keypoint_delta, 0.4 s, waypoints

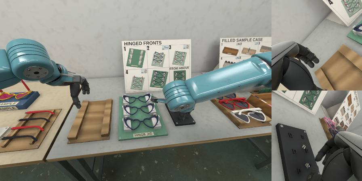R 218 361 304, 22 98 -1, 69 -14 71, 3, tips 18 34 107, 18 60 107, 6 43 74. L -218 281 328, 0 100 -1, 4 -1 -100, 71, tips 15 -4 124, 21 -90 126, 4 -90 126. Base. Camera 394, 0 60 80, 100 0 0

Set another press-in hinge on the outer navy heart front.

R525501499448502506454508499t500500500i500500500m500500500 L500500500500500496500501505t500500500i500500500m500500500 B500500500
